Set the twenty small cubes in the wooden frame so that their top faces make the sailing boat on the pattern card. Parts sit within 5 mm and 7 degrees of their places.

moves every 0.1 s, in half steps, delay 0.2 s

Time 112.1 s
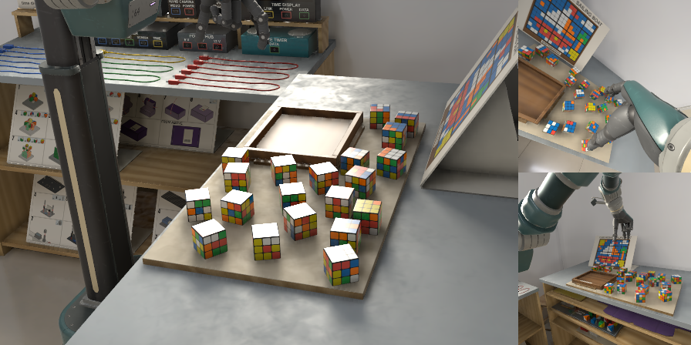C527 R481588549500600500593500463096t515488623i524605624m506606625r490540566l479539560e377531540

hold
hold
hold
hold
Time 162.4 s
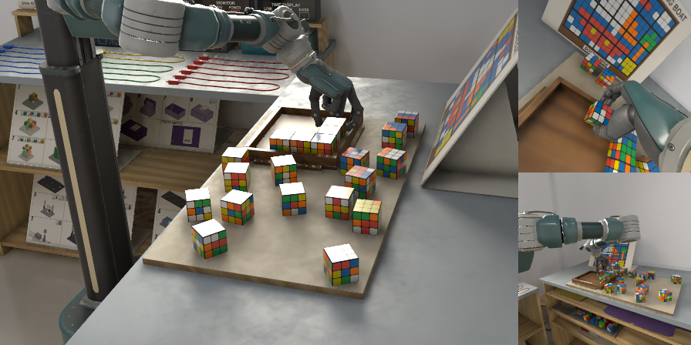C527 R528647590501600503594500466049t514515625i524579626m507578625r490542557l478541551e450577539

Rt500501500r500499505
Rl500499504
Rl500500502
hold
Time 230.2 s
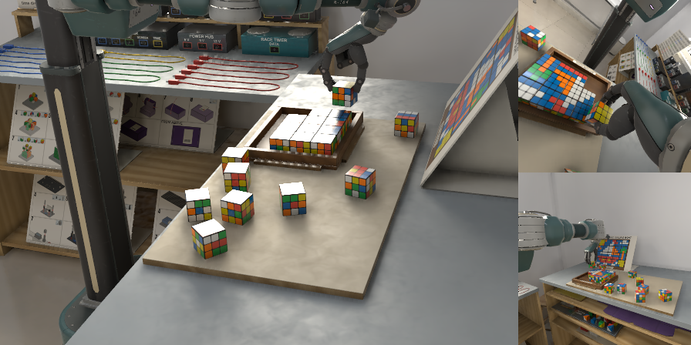C527 R536634609500600500410500543038t514520624i524573625m506573625r490543556l478542551e483578583

R497500503500498500500
hold
hold
hold
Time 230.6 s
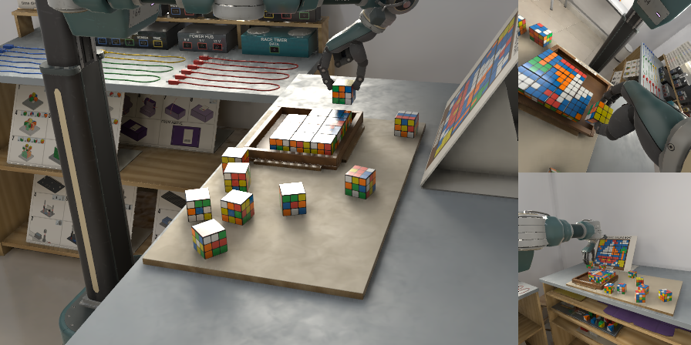C527 R536634612500600500406500534038t514520624i524573625m506573625r490543556l478542551e484578587

hold
hold
hold
R496500500
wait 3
R496504500502500499500
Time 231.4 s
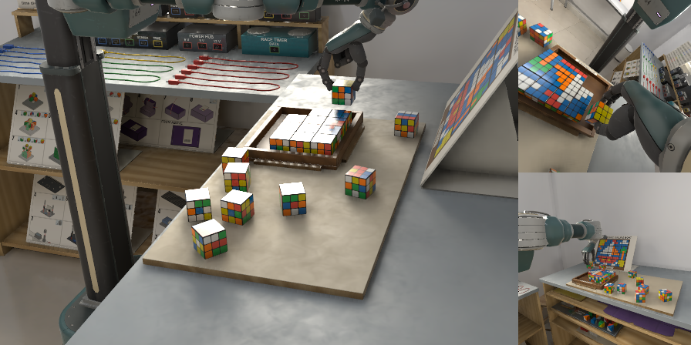C527 R535635611500600500406500534038t514520624i524573625m506573625r490543556l478542551e484578586

R495510498504500499500
R495520498
R496526501502500499500
R496526501
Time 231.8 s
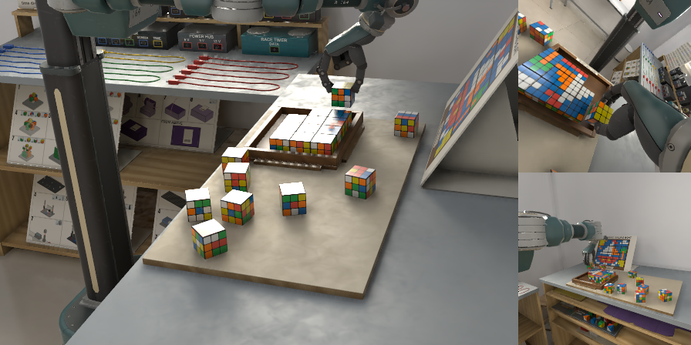C527 R535636611500600502406500534038t514520624i524573625m506573625r490543556l478542551e483579585

R496520500
R495514498
R496512500
R498518501
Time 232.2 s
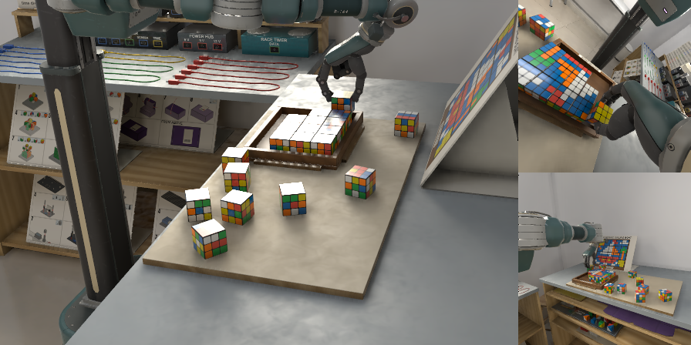C527 R535641610500600503406499534038t514520624i524573625m506573625r490543556l478542551e483582585

R501526502
R503526501
R502518499t501508499i500496499m500496499
R498510501t500503500i500498500m500499500
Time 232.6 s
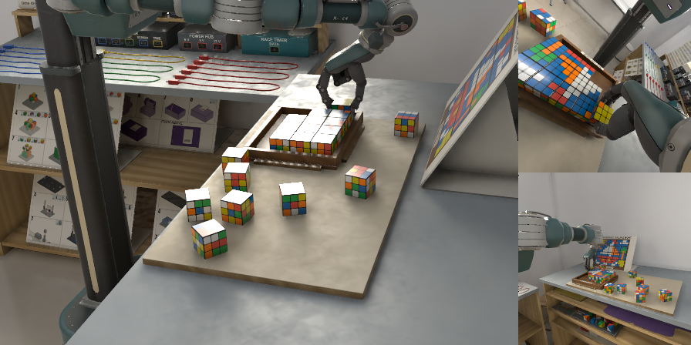C527 R535646610500600503406499534038t514520624i524573625m506573625r490543556l478542551e483585587

Rt500499500i500501500m500501500
Rt500499500i500502500
Rt500498500i500502500m500502500
Rt500498500i500503500m500503500
Rt500497500i500503500m500503500
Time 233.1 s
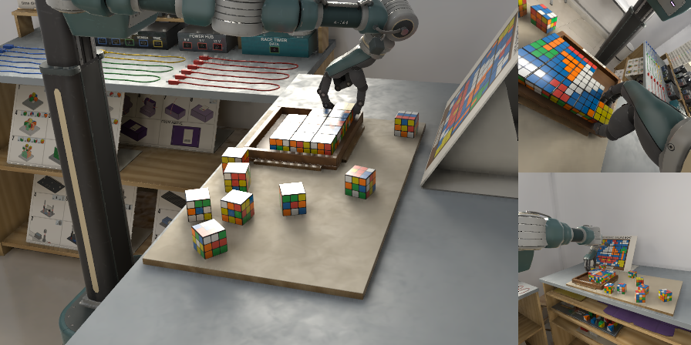C527 R536647610500600503406500534041t514518624i524574625m506574625r490543556l478542551e483585587

Rt500498500m500503500r500499502l500499501
Rr501496503l500500503
Ri500501500r500499505l500499504
Rr500499504
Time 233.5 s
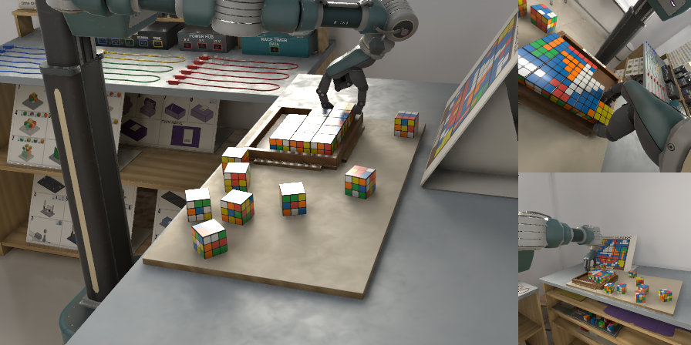C527 R536647610500600503406499534047t514516624i524578625m506578625r490542557l478541552e483586587

Rr500500507l501498505
Rt501500500r500499505l501498503
Rr500500504l501499503
hold
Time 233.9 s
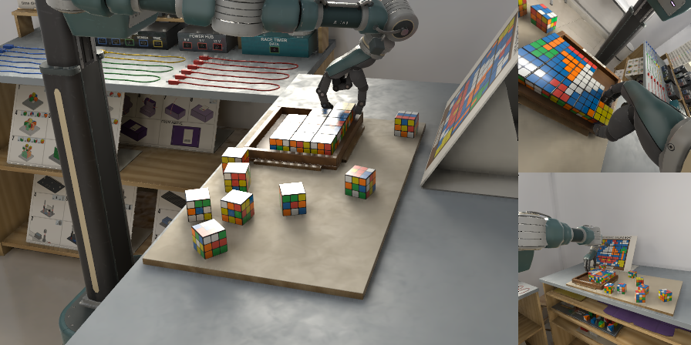C527 R536647610500600503406499534048t514516624i524578625m506578625r490540564l478539558e483586587

Rr500500501
R498490501l500500501
R498474501
R497460499498504501500t500498500i500502500m500501500e500474494
R494454496496512501500
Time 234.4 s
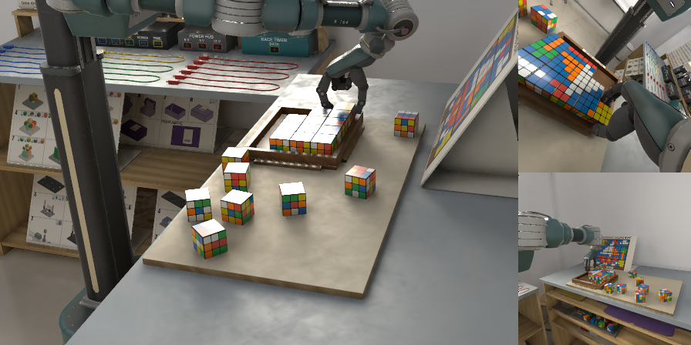C527 R536646610500600502406499534048t515516624i524578625m506578625r490540566l478539559e483585587

R492462484496526500500i500501500m500501500
R486480473497544499500
R482496460498560501500
R479502450500572500500e451506399
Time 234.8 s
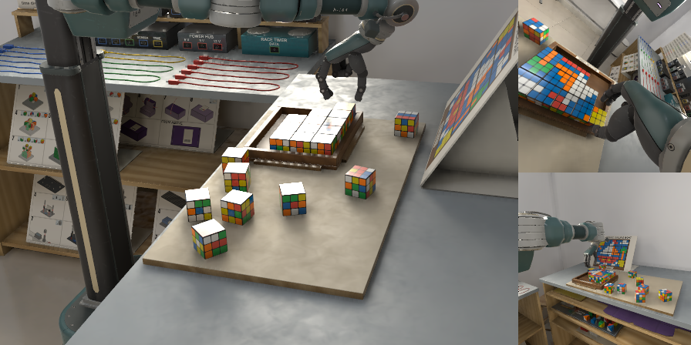C527 R535638608500600500411500545051t515514624i524580625m506579626r490540566l478539560e482580582

R477500447500578500500e438500393
R475498445500582500500e430498394
R476498449502582499500e422500402
R478500448502580499500e419500411
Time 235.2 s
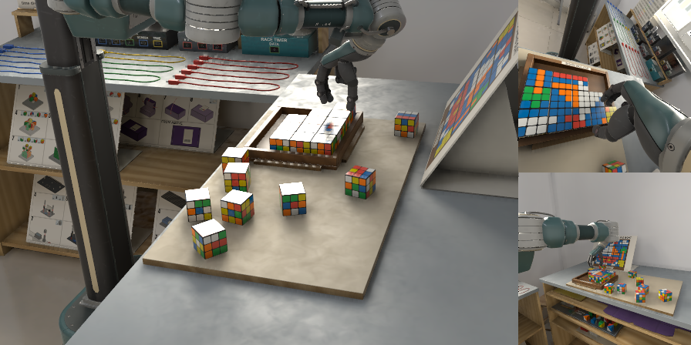C527 R530638596500600499450501586051t515514624i524580625m506580626r490540566l478539560e469580557

R478500448500580500500e414498420
R479498446499580498500e408494426
R477498447499582498500e408492434
R477498447499580498500e408486443
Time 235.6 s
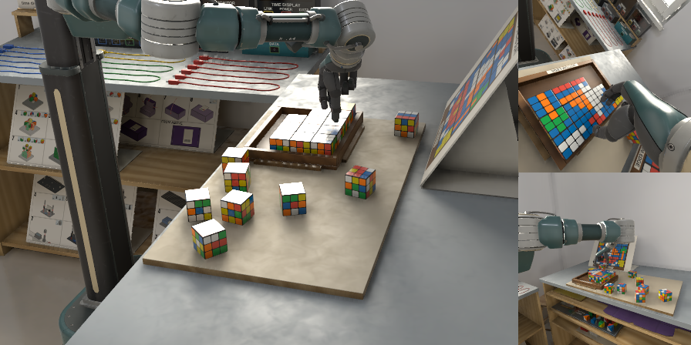C527 R527638587499600500497500600051t515514624i524580625m506580626r490540566l478539560e456580544

R478500448500580500500e418482454
R478498448500580500500e421476462
R478500448500580500500
R478494448499580498500
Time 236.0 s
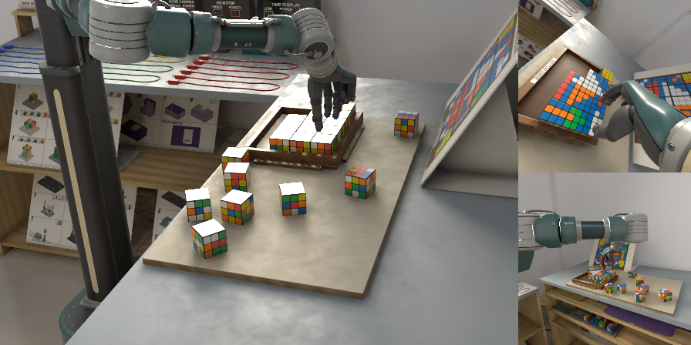C527 R522639575500600500551500586051t515514624i524580625m506580626r490540566l478539560e438576532

R478498448499580498500
R478498448499582498500
R478498448500582500500
R478498448500582500500e463486493
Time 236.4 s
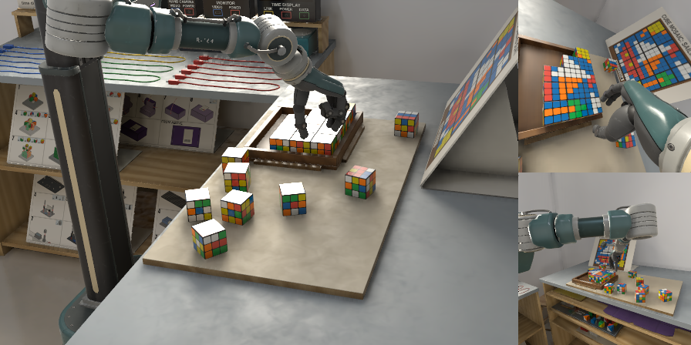C527 R517638563500600500592500540051t515514624i524580625m506580626r490540566l478539560e421570526

R480498448500580500500
R480498448500580500500
R480500448498582501500
R479498446498582501500
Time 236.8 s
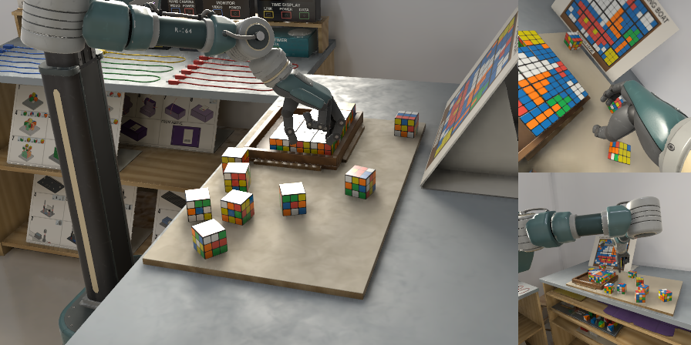C527 R513638552500600501599500485051t515514624i524580625m506580626r490540566l478539560e415569525

R480500448498582501500e511502502
R478502448498582501500e516498502
R478504448498582501500e530500506
R477506447498582501500e530502506
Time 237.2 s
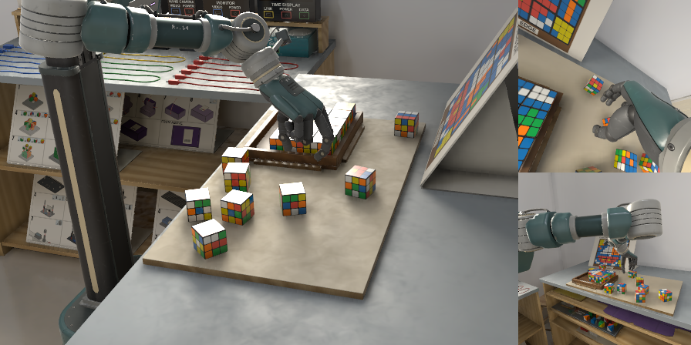C527 R509639541500600501575500434051t515514624i524580625m506580626r490540566l478539560e416570525

R481506450498578501500
R481508456498570501500
R485502465499556503500
R488504475499542503500
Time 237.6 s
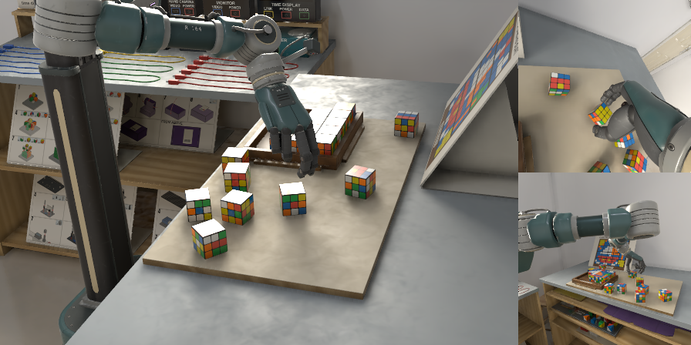C527 R506640532501600500537500407051t515514624i524580625m506580626r490540566l478539560e420570526

R492502484501528502500
R495500493500516500500
R497498499
hold
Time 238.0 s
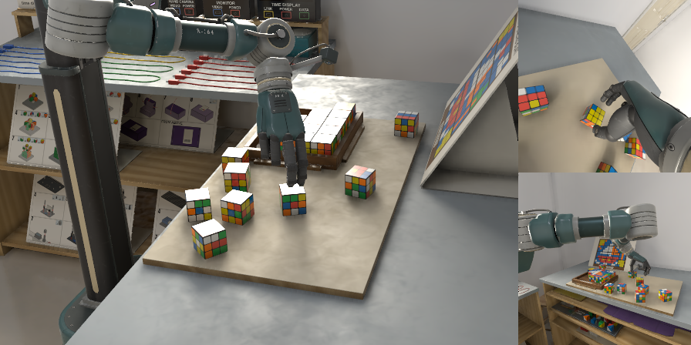C527 R504641526500600500511500401051t515514624i524580625m506580626r490540566l478539560e424571527

hold
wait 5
R500512504
R500524504500502500500
R499534503e510510503
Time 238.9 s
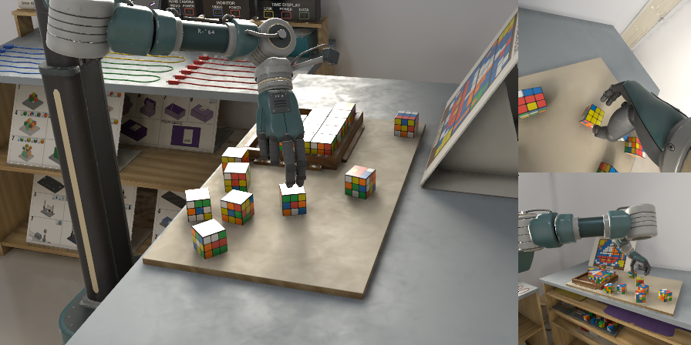C527 R503641526500600500509500400051t515514624i524580625m506580626r490540566l478539560e424572527

R499532503e510506503
R499524503
R497516503t500503500i500497500m500497500
R496508501t500505500i500495500m500495500
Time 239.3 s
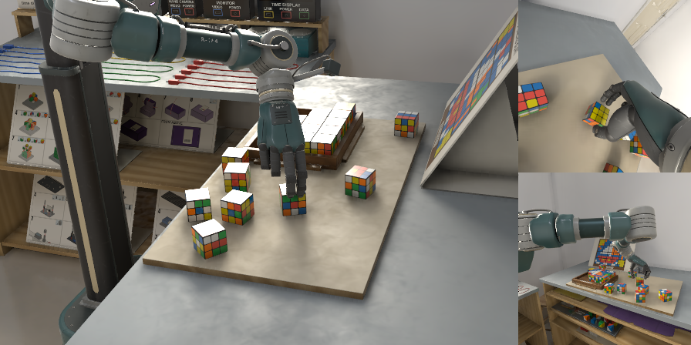C527 R504647527500600500509500400051t515514624i524580625m506580626r490540566l478539560e426573527

Rt500505500i500495500m500495500
R499500503t500504500i500495500m500495500
Rt500504500i500495500m500495500
Rt500504500
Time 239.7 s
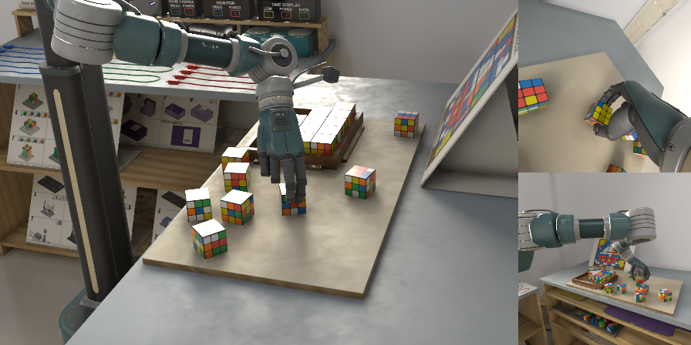C527 R503649526500600500508500400042t515518624i524575625m506575626r490540566l478539560e426574527

Rt500503499i500499499m500498499
Rt501508498i499498499m500497498r500500498l501500498
R499490503t501512498i499496499m500495498r500500497
R499472503l501501497
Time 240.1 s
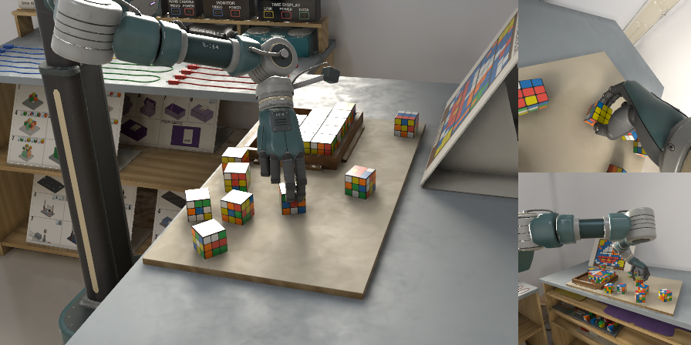C527 R503649526500600500508500400039t515519624i524573625m506573626r490540566l478539560e426574527

R501450502i500494500m500494499r500500497
R501432502r500500497l501500498
R500430504500496500500r500500497l500500498
R496440512500488500500r500500497l500500498
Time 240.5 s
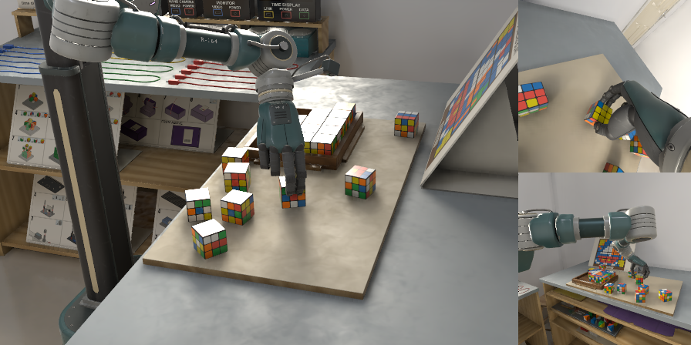C527 R504644527500600500508500400038t515520624i524573625m507573625r490540563l479540557e425573527

R493460522498472501500e474482495
R492480535500454500500r500501497l500501498e460488492
R488494547500436500500e447498490
R485500557500424500500e436504488
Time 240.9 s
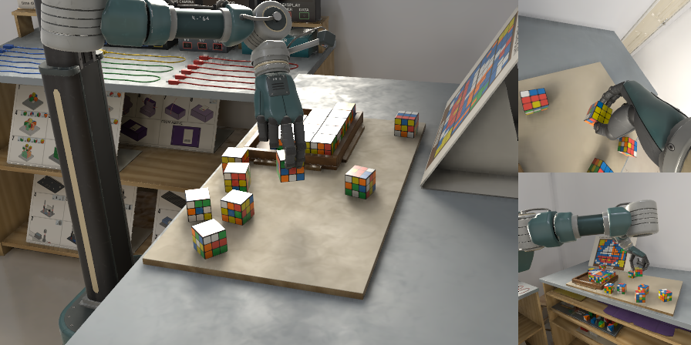C527 R503633528500600500517500402038t515520624i524573626m507573625r490540560l479540554e422568526

R485500561500418500500r500501498l500501498
R484498564501416502500
R484500564501416502500
R486500563502416499500r499502499
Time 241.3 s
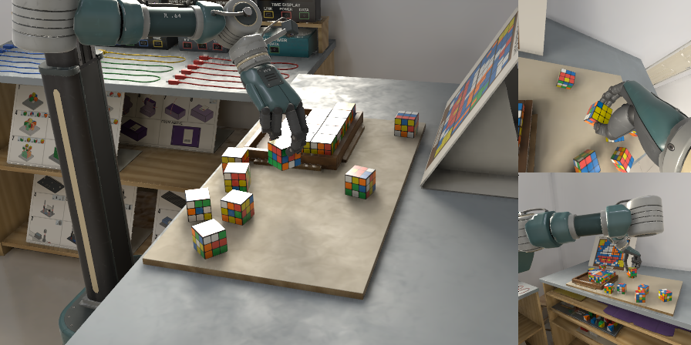C527 R500632540500600500568500426038t515520624i524573626m507573625r490541557l478541552e408569524

R486500563502416499500
R484498564502414499500e462498502
R484498564502414499500
R486498563503416501500
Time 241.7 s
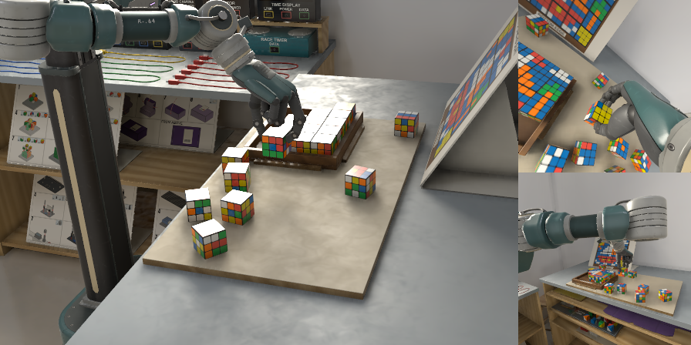C527 R498633551500600499595500469038t515520624i524573626m507573625r490543556l478542551e401570524

R486500563503416501500
R488502563503416501500
R486504563502416499500
R486506563503416501500
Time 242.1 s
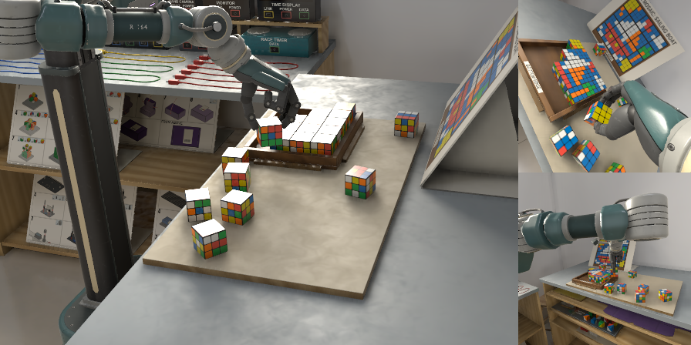C527 R494633565500600499594500535038t515520624i524573626m507573625r490543556l478542551e399570524

R487506561503420501500
R487506556503426501500e550500502
R490504547500440500500
R492502535500454500500
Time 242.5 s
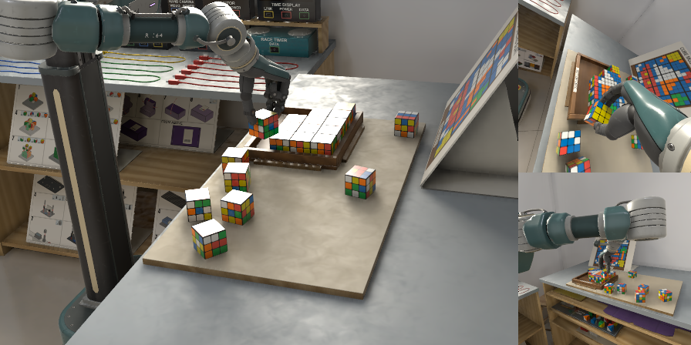C527 R492634575500600500566500576038t515520624i524573626m507573625r490543556l478542551e406570524

R494502524500470500500
R496500512500484500500
R498500505
hold
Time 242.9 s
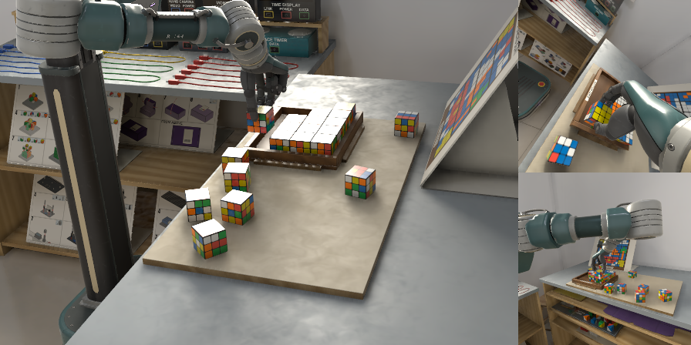C527 R491634583500600500535500594038t515520624i524573626m507573625r490543556l478542551e414571525

hold
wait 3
R500502504503500503500
R498508507
R500518506503500503500
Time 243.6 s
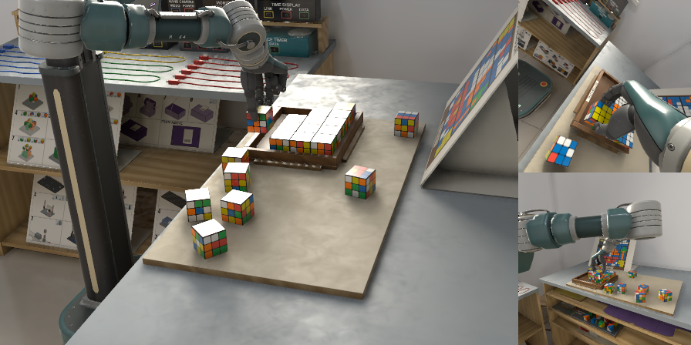C527 R491634583500600500534500594038t515520624i524573626m507573625r490543556l478542551e414571525

R500526504
R501526502
R503520501
R504512500
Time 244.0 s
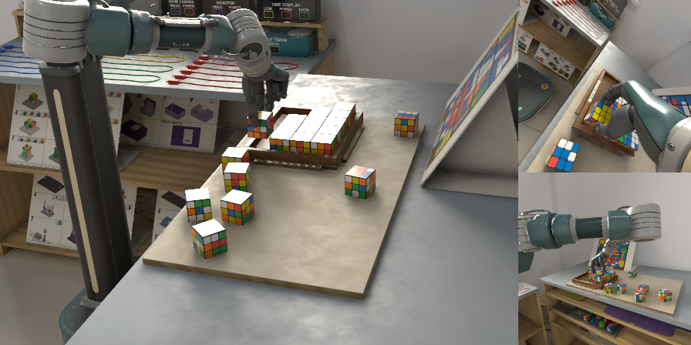C527 R491639583498600502534499594038t515520624i524573626m507573625r490543556l478542551e416572525

R501512502
R498518501
R497526499
R497526499
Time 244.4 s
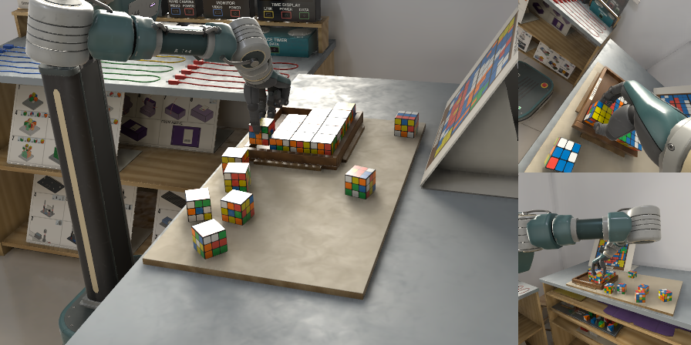C527 R491642583498600502534498594038t515520624i524573626m507573625r490543556l478542551e416574525

R497520499t501508499i499496499m499496499
R498510501t500503500i500499500m500499500
Rt500499500i500501500m500501500
Rt500499500i500501500m500501500
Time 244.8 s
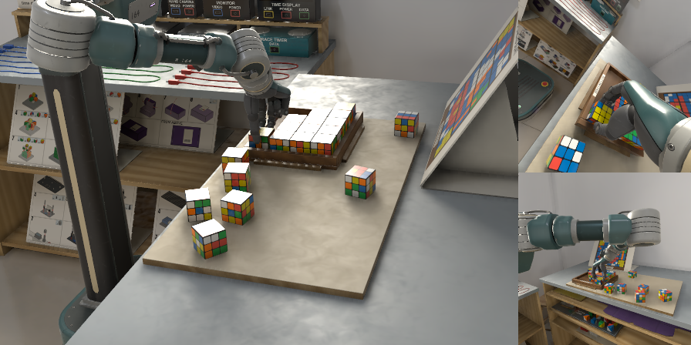C527 R491646582498600502534498594038t515520624i524573626m506573625r490543556l478542551e417576525

Rt500498500i500502500m500502500
Rt500498500i500503500m500503500
Rt500496500i500504500m500504500
Rt500498500i500504500r500498502l500499502
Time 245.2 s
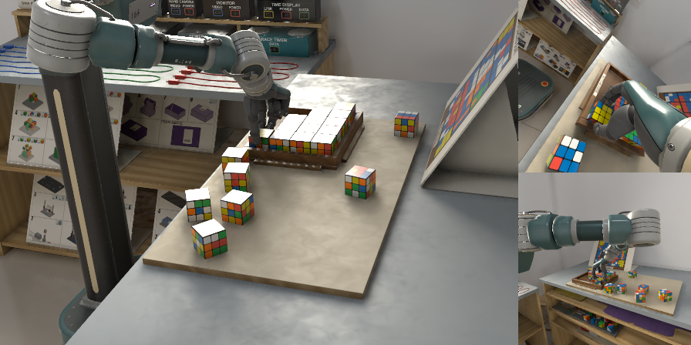C527 R491647582498600502534499594043t515517624i524575626m507575626r490543556l478542551e417576525

Rr500499504l501498503
Ri500501500r500498507l501498505
Rl500499503
Rr500500504l500500502
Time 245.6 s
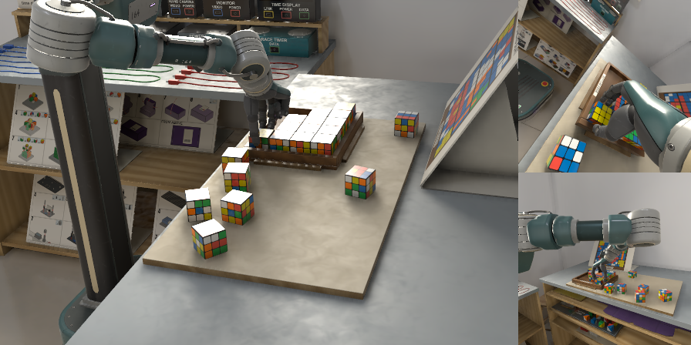C527 R491647582498600502534499594049t515515624i524579626m507578626r490541560l478540554e417576525

Rr500500502l500500502
Ri500499500r500500502
Rr500500502
Rr500500502l501500502
R499490503e500492500
R499474503r500499501e497486499
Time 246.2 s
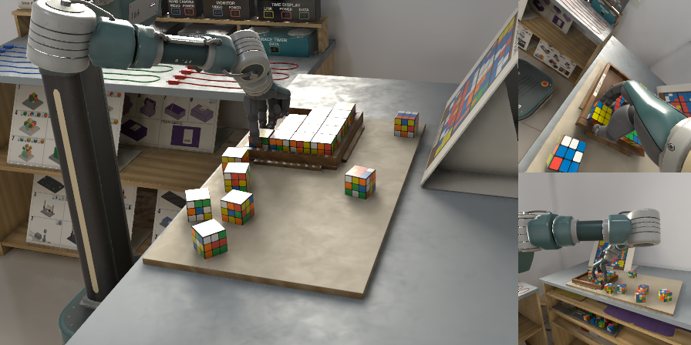C527 R491647582498600502534499594048t515515624i524578626m507578626r490541565l478539557e417576525

R506462504497500499500t500499500i500502500m500502500e500484500
R517458506497500497500e507484502
R539466513497500497500
R567482517t500499500
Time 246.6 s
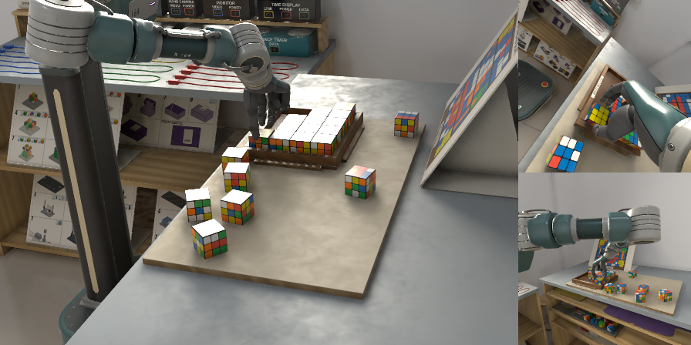C527 R491643582498600502534499594048t515515624i524578626m507579626r490540566l479539559e417574525

R590496523497502499500
R609500527e598504533
R618500528499504498500e604502544
R620498529
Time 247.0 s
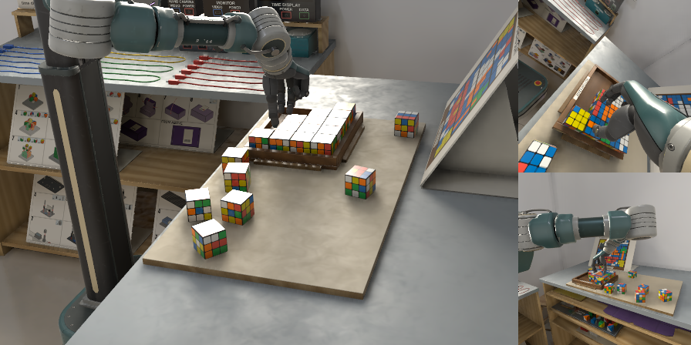C527 R504638585500600500534500594051t515514624i524580626m507580626r490540566l479539559e428572528

R620500529
R620498529499502498500
R618502530499504498500e598516578
R618502530
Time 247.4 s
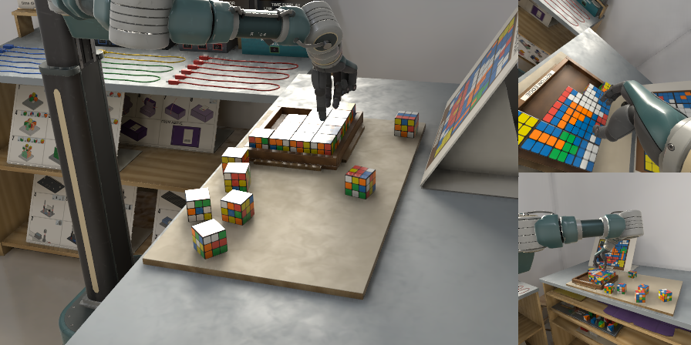C527 R528638590500600500536500593051t515514624i524580626m507580626r490540566l479539559e449574538

R613504527499504498500
R602510525
R583510520
R561508515497502499500
